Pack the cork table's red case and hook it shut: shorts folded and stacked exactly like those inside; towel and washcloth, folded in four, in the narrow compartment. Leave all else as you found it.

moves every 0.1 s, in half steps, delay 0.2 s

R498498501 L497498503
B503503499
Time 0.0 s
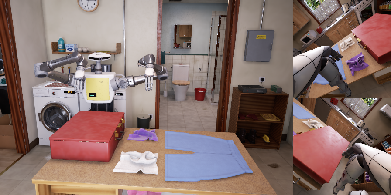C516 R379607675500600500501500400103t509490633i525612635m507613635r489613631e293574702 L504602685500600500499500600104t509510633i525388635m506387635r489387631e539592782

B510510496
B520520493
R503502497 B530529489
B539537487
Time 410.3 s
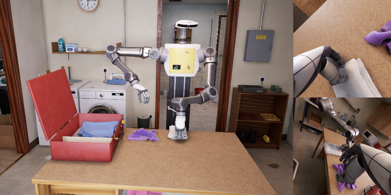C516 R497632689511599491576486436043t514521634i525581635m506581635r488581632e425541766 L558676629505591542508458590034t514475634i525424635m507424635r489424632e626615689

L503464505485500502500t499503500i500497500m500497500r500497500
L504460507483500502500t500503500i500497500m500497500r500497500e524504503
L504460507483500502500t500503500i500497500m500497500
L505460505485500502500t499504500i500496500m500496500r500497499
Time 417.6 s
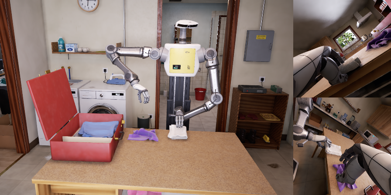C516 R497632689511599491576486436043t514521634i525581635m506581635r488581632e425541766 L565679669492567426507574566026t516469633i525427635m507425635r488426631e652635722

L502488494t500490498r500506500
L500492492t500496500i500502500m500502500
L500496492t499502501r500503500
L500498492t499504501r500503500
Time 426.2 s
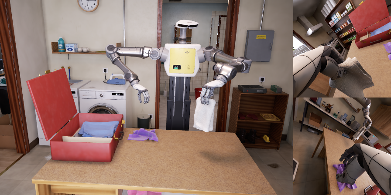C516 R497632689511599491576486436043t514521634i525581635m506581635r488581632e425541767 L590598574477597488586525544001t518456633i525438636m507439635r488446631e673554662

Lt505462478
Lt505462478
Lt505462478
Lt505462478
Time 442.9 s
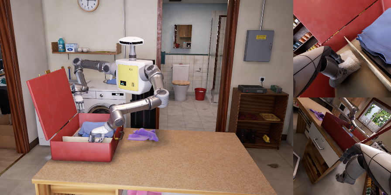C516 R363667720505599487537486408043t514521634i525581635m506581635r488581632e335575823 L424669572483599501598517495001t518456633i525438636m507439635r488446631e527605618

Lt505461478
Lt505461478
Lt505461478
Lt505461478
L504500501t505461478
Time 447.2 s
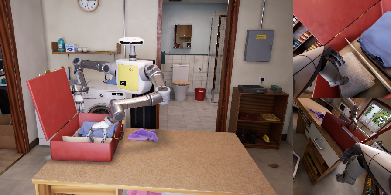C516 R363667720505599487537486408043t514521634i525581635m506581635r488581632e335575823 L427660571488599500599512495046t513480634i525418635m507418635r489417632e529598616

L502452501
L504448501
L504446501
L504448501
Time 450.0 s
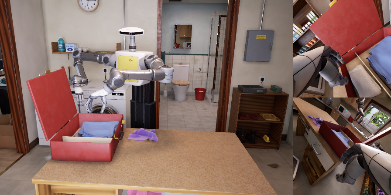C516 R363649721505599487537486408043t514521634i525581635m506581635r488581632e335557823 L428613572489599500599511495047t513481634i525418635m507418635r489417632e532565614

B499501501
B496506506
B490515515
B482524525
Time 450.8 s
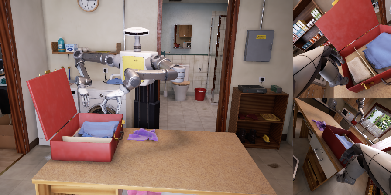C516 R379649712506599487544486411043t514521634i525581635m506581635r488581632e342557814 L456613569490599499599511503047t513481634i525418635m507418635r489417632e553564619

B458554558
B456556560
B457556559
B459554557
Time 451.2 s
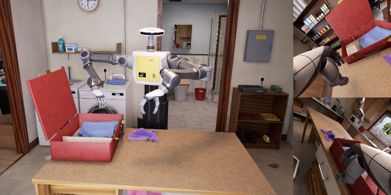C516 R420649699508599489559486421043t514521634i525581635m506581635r488581632e367557791 L521613572490599498597511520047t513481634i525418635m507418635r489417632e611564640

B462549553
B466544547
B471538540
B477531532
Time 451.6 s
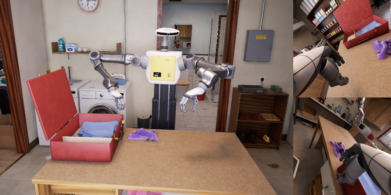C516 R453648694509599490570486429043t514521634i525581635m506581635r488581632e384557779 L571613582489599496594511533047t513481634i525418635m507418635r489417632e645565658

B484521523
B492512513
hold
R494502500
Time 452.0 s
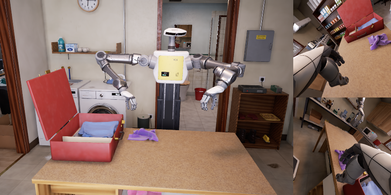C516 R473648693510599490575486436043t514521634i525581635m506581635r488581632e399557771 L599612591490599495590512541047t513481634i525418635m507418635r489417632e670565676

hold
hold
L507496506500500500500
hold
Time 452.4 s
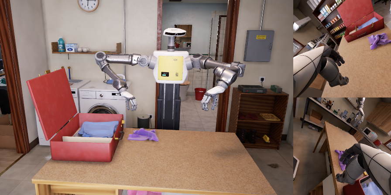C516 R472649692511599491575486436043t514521634i525581635m506581635r488581632e400557771 L599613591490599495590511541047t513481634i525418635m507418635r489417632e672565677

hold
hold
hold
hold
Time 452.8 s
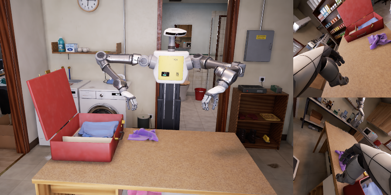C516 R473649693511599491575486436043t514521634i525581635m506581635r488581632e400557771 L600613591490599496590511541047t513481634i525418635m507418635r489417632e672565677

R514490479499496502500 L479508523500504500500
R527482456501494502500 L457520544500508500500
R535476441501492502500 L443528555501510498500
R535476441501490502500i500501500m500501500r500501500 L444528553501512498500
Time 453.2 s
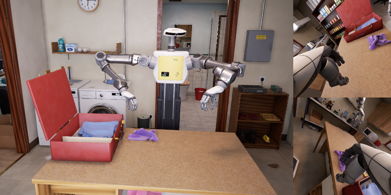C516 R474648690510599490576486437043t514521634i525581635m506581635r488581632e400557769 L596614594490599496591511540047t513481634i525418635m507418635r489417632e672565677

R532476443501490502500 L444524553500512500500
R532476443501492502500t500499500 L445524555500510500500
R532476443501492502500 L445526555501510498500e488512492
R533474441501492502500 L445526555501510498500e484510489
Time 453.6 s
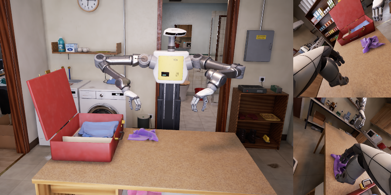C516 R481643677509599493581488442044t514521634i525581635m506582635r488582632e401561756 L585620604491600497594509532047t513481634i525418635m507418635r489417632e672568678

R533476441501492502500 L446526553502512501500
R532476443501490502500m500501500r500501500 L446526553502512501500
R532476443501490502500 L446526553500510500500
R532476443499492502500t500499501i500501501 L444524553501510498500
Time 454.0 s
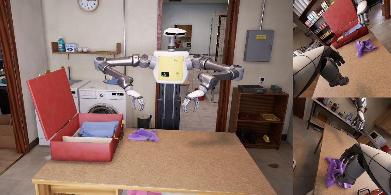C516 R488638664508600495585491448045t514520634i525582635m506582635r488582632e404565739 L572626616492600498597508524047t513481634i525418635m507418635r489417632e669571676

R532482445499492502500 L444524553501510498500
R531486446501492502500 L446524552500510500500
R532496453501492502500 L449526548500508500500
R530504460499494502500 L454526545500506500500
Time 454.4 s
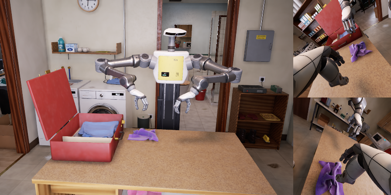C516 R494635652506600497588493453047t513519634i525583636m506583635r488583632e409567726 L560631626493600498598507518047t513481634i525418635m507418635r489417632e664576674

R528514466499494504500 L455526544500504500500
R527518468499494502500 L455526544
R527520468499494502500 L455526542500502500500
R527520468499494502500 L455526542500504500500
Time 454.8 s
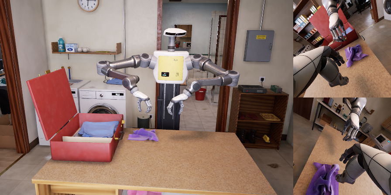C516 R500637644505600498590495457047t513519634i525583636m506583635r488583632e415571717 L550637635494600499599506514047t513481634i525418635m507418635r489417632e659582672

R527520470499494504500 L458526540
R527520470499494504500 L458526540500504500500
R527520468499494502500 L458524540
R527520468501496502500 L456524540500504500500
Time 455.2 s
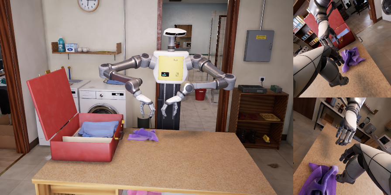C516 R505642637503600498592497461047t513519634i525583636m506583635r488583632e421576709 L541643643494600499599506512047t513481634i525418635m507418635r489417632e653588671

R527522468501496502500 L455526542
R527520468499494502500 L455526542500502500500
R527520470499494502500 L457526542500504500500
R527520470499494502500 L458526540e461526499
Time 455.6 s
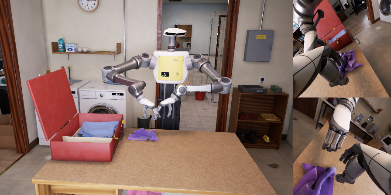C516 R511647630502600500594498465047t513519634i525583636m506583635r488583632e428579701 L532648651495600500599505510047t513481634i525418635m507418635r489417632e646596671

R524522472499494504500 L461526537
R521520475499494504500 L464526532500502500500
R517522484 L473526524
R513522491 L481524517
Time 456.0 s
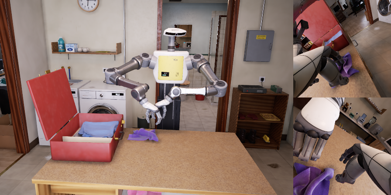C516 R515652624500600500595500469047t513519634i525583636m506583635r488583632e436582695 L523654658495600500600505508047t513481634i525418635m507418635r489417632e638601671

R509526498e518512488 L489522509
R506526500 L494522507
R504526501 L495522503
R504526501 L495524503
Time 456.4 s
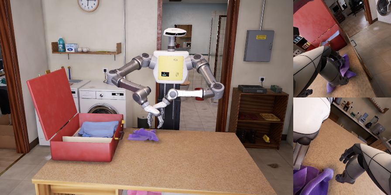C516 R517657622500600500595500470047t513519634i525583636m506583635r488583632e439585693 L520659660495600500600505508047t513481634i525418635m507418635r489417632e635605673

R504526501 L495524505
R504526501 L495524505
R506526502 L495524505
R506524502 L495522503
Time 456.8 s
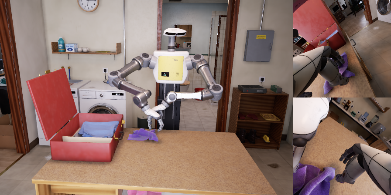C516 R518663622500600500595500470047t513519634i525583636m506583635r488583632e440588693 L519665660495600500600505508047t513481634i525418635m507418635r489417632e633609674

R504514501 L497512503
hold
hold
hold
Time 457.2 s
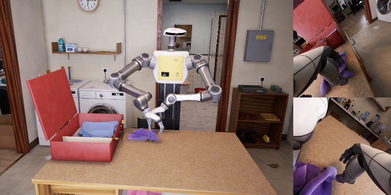C516 R518667622500600500595500470047t513519634i525583636m506583635r488583632e442590693 L518668660495600500600505508047t513481634i525418635m507418635r489417632e632610675

R501498502
hold
R504498501
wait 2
R502498501
hold
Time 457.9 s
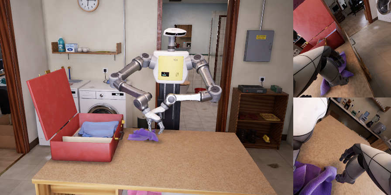C516 R518667621500600500595500470047t513519634i525583636m506583635r488583632e442590693 L518668660495600500600505508047t513481634i525418635m507418635r489417632e632610675

R501500502 L501500502
R503508503 L499508502496502499500
R505516504500498500500t500501500m500499500r500499500 L499516502492502498500t500499500i500501500
R507522504 L498520501492502500500
R507522506500498500500i500499500 L499520502492502500500r500501500
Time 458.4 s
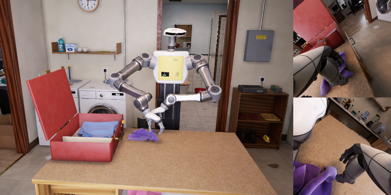C516 R519668621500600500595500470047t513519634i525583636m506582635r488583632e443592693 L518669660496600497600505507047t513481634i525418635m507418635r489417632e631611675

R507524506500498500500 L499520502492502500500m500501500
R505522504500498500500m500499500 L499518502492502498500
R507522504500498500500 L498520501492502498500
R507522504500498500500t500501500i500499500r500499500 L498520501492502500500t500499500i500501500m500501500r500501500
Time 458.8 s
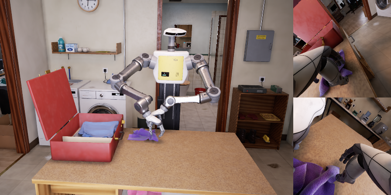C516 R520674622500600500596500471045t513520634i525582636m506581635r488582632e445595693 L517674660496600492600504505045t514480634i525418635m507418635r489418632e630614677

R507522504500498500500 L498520501492502500500t500495500i500503500
R505520504 L499518502492500498500t500499500i500501500
R505512504 L499510502494500498500
Li500499500
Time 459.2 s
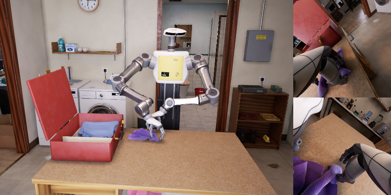C516 R521678622500600500596500473044t514520634i525581636m506581635r488581632e446597693 L516678659497599488600504504042t514478634i525420635m507419635r489419632e629617679

R501498502
L501500502
R501498502
R501500502 L501500502
R501502502 L502502501
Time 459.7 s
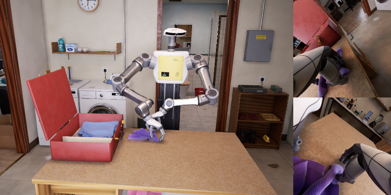C516 R521679622500600500596500473044t514521635i525581636m506581635r488581632e447598693 L516679659497599486600503504043t514479634i525420635m507419635r489419632e629618680

R501504502 L502504501
R501504502 L501504502
R501506502 L501502502
R501506502 L502502501
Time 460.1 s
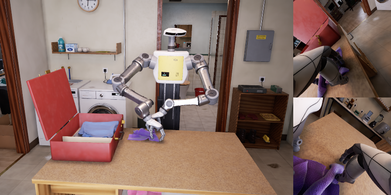C516 R521680622500600500596500473044t514521634i525581636m506581635r488581632e447599693 L516680659497599486600503504043t514479634i525420635m507419635r489419632e629618680

R501506502
hold
Rt500501499 L499500502
L500502500
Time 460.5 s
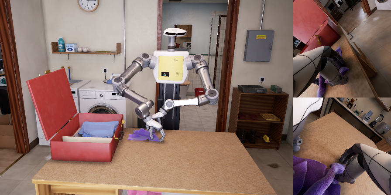C516 R521681622500600500596500473044t514520634i525581636m506581635r488581632e448599693 L516680659497599486600503504043t514479634i525420635m507419635r489419632e629619680

R501504502
R501504502
Rt500502500 Lm500499501
hold
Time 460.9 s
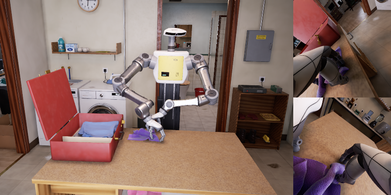C516 R521681622500600500596500473045t514520634i525581636m506581635r488581632e448599693 L516680659497599486600504504043t514479634i525420635m507420635r489419632e628619680

hold
Rt500503501i500498500m500498500r500498500 Lt500499500i500501500m500501500r500503500
Rt500503500i499496499m500499500r500495500 L502502501t500494499i500503499r500506500
Rt501511498i499492498m500497499r500493500 Lt500499500i500501500m500501500r500501500
Rt500503500i500500499m500499500r500500499 Lt500497500i500502500m500502500r500502500
Rt500502500i500501500r500499500 Lt500491498i500505499m500504499r500504500
Rt501513498i500495499m500497499r500497500 Lt500499500i500502500m500503500r500501500
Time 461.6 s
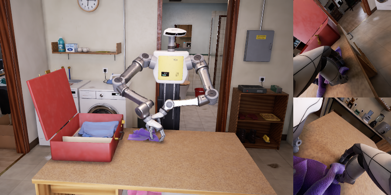C516 R521681622499600500596501473038t514522633i524575635m506578635r488576632e448599693 L516681659497599486600504504039t514476634i525421635m507420635r489422632e628619680

Rt502525494i499486497m500493498 L502502501t500495499i500502500r500502500
Rt503532491i499484496m500492498 Lt500489498i499506499m500504499r500503500
R503504503t503529490i499485496m500490498r500497500 Lt500501501i500501500m500502500r500501500
Rt500514495i499491498r500495500 Lt499502500i500500501r500502500
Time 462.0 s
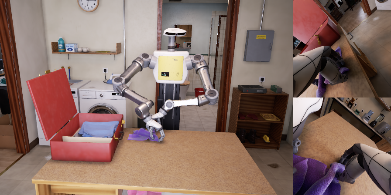C516 R521681622500600500596500473025t515531632i524570633m506575634r488574631e448599693 L516681659497599486600504504032t515472633i525424635m507422635r489424632e628619680

R501502502t498503500i499493499m500497500r500494500 L503502503t500495499i500503500m500504500r500504500
R501504502t498497502i499495499m500499501r500494500 Lt501487496i499508498m500505499
Rt498494503i500496500 Lt500490498i500506498r500504499
Rt498493503i500498500m500500501r500497500 L502502501t499498500i500502500m500503500r500503499
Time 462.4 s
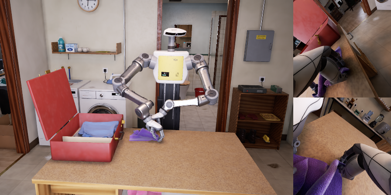C516 R521682622500600500596500473002t519547628i524565634m506567633r488568631e448600693 L516681659497599485600504504026t516468633i524428635m507424635r489426632e628619680

R499506502t498493503i500499501r500498500 Lt498504502i501498501r500503500
Rt498493503i500500501m500501501r500498500 Lt498505502r500503500
Rt498492503i500501501r501500500 Lt499505501r500502500
Rt498491503i500504501m500502501r500504500 Lt499505501i500498501r500500499
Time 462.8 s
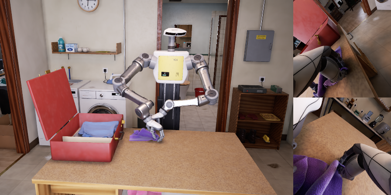C516 R522682622501600500596499473006t518542631i525564634m506567634r488563631e449600693 L516681659497599485600504504016t517461632i525432634m507427635r489430632e628619680

Rt498488503i500507501m500504501r500508500 Lt499506501i500497501r500497500
R499506504t498488503i500508501r500508500 Lt499506502i500497501m500501501r500497500
Rt497486503i501508500m500504500 L502504501t499504501r500497500
Rt497485503i501506500m500504500
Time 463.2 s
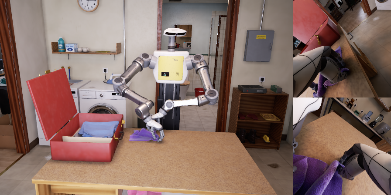C516 R522682622501600500596499473011t517540631i524567635m506569635r489569631e449600693 L516681659497599485600504504023t516468634i525429635m507427635r489429631e628619680

R497506503t497484503i501504500r500501500 L502502501
Rt497483503i500500501m500500501 Lt500501500m500501500
Rt499492502i500498500m500497500r500498500 Lt500499500i500502500m500503500r500502500
Rt499495502i499500500m500499500r500497500 Lt501493498i500504499m500502499r500506500
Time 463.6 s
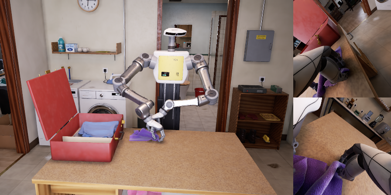C516 R522682622500600500596500473020t516537632i525574635m506573635r489572631e449600693 L516681659497599485600504504026t515470634i525428636m507427635r489427631e628619680

Rt500505500i499495499m500498499r500496500 Lt501487497i499507498m500504499
Rt501513496i499491497m500496498 Lt501483495i499508497m500505498
R499506504t501517494i499488497m500494498r500498500 Lt501488496
R501504502t500513496i499493498r500498500 L504502501t500494498i500503499r500502500
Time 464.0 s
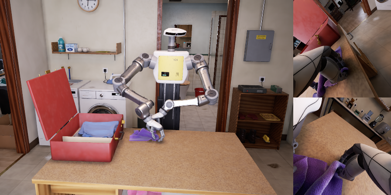C516 R521682622500600500596500473016t517538632i524570635m506571635r489569631e448600693 L516681659497599485600504504014t517461632i524434634m507429635r489432631e628619680

Rt501517493i499491497m500495498 Lt500490496i499506498m499505499
Rt501516494m500495499r500498500 Lt500487495i499508498m499506499
Rt502524489i499485495m500493498 Lt502477489i498514495m500508498r500502500
R503504503t502524489r500498500 Lt502476488i498516494m500508497r500502500
